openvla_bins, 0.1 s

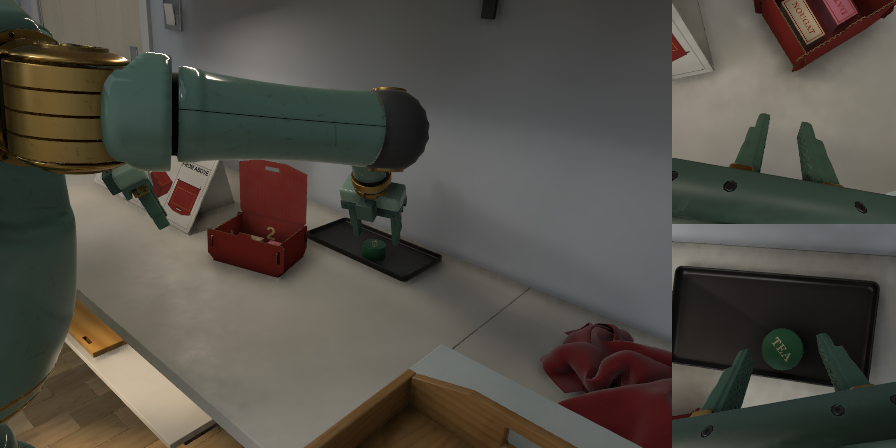R 78 17 1037, 12 69 72, 91 21 -35, 67. L -312 -13 958, 33 79 52, 37 40 -84, 30. Base. Camera 478, 6 -92 -39

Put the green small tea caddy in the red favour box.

127 133 131 128 128 128 155 128 128 128 128 128 128 70 128 128 128
